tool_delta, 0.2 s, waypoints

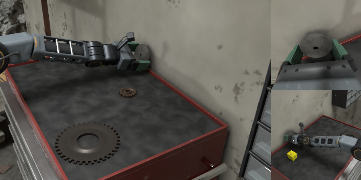R 27 472 1029, 83 24 51, 42 34 -84, 89. Camera 525, 1 52 86, 100 -2 0

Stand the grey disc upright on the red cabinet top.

R501500507500500500490
